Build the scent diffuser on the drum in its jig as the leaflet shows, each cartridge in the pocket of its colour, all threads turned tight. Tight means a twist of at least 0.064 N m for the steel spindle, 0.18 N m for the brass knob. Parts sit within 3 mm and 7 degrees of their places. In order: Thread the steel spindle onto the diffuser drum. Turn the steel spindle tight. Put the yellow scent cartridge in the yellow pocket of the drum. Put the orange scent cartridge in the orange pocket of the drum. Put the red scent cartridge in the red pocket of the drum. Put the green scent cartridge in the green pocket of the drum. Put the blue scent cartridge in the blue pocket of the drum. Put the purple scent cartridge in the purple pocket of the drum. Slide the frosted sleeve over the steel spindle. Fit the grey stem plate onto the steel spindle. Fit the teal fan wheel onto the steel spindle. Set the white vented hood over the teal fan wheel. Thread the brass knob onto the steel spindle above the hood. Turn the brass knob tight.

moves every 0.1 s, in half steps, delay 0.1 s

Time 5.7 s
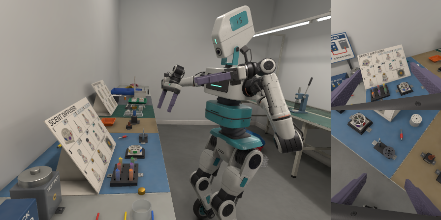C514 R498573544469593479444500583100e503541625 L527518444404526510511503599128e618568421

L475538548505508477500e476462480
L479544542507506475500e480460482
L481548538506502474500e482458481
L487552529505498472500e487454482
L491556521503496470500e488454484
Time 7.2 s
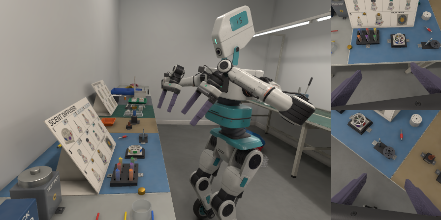C514 R498573544469593479444500583100e503541625 L524561451447585497480491598128e612535409

L526534464498478484500e512478496
L523530466498480487500e510482497
L522524469498482487500e506484498
L521522475497486490500e509484499
L516518481500488493500e507488500
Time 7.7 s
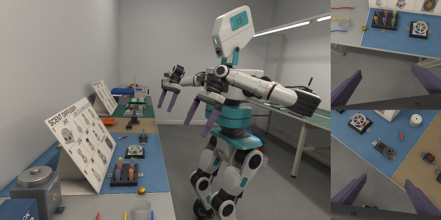C514 R498573544469593479444500583100e503540626 L532571441463592485458498591128e616528408

L514512485499490496500e507494500
L509508489499494496500e500496500
L505504494500496497500
hold
hold
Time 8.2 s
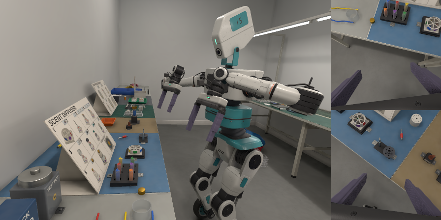C514 R498573544469593479444500583100e503541625 L534573438467593482452500588128e617527408

hold
hold
B504500500
B514500500
L497502500 B527500500
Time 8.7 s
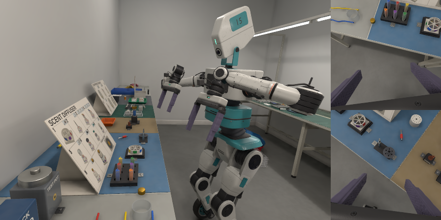C514 R497573544468592479444500583100e503541625 L533573437467593482452500588128e616527408

B539500500
B549500501
B556500501
B560500500
B560500500
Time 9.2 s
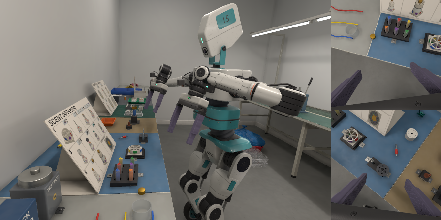C514 R473573534469593479444500583100e482541616 L510573428467593482452500588128e596527399

B557500501
B552500501
B544500500
B533500500
L503498500498500501500 B520500500
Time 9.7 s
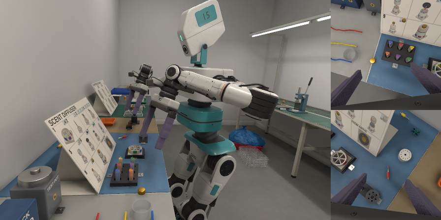C514 R446573523469593479444500583100e454541605 L483574416467593483452500588128e567527387

B508500500
hold
hold
hold
hold
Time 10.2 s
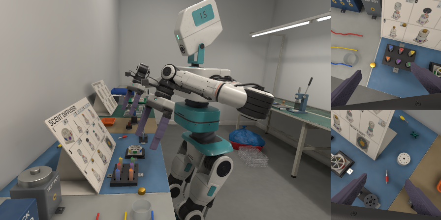C514 R444573521469593479443500582100e449541602 L480573415467593482452500588128e563527385

hold
hold
R512508496510480500500e495482496
R523520491520458500460e490468490
R532526487526440499460e488470487
R541532485529426496460e487474475
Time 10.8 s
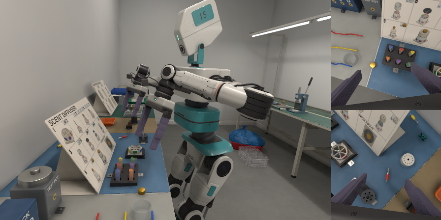C514 R447576520473595482427492568100e448537601 L480573415467593482452500588128e563527385

R544534486529420496460e487486468
R544534483525418494460
R544534483524418492476
R546536485522418489500
R547534483519418489500
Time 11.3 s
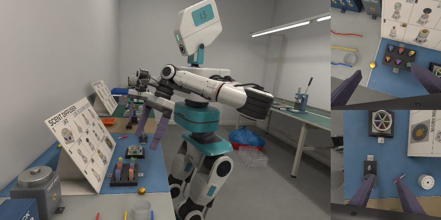C514 R460587515490599494402490486036e444536589 L480573415467593482452500588128e563527385

R549530482513422488500
R543522484510442490500
R531516488505464494500
R515506494502482496500
R504502499
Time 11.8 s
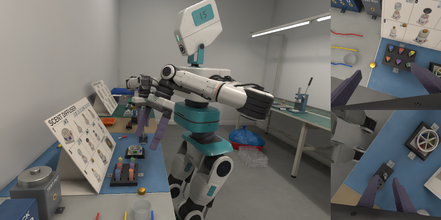C514 R470592512500600500418500442036e443538580 L480573415467593482452500588128e563527385

hold
hold
R499522498
R499542498
R500548500
R500544500
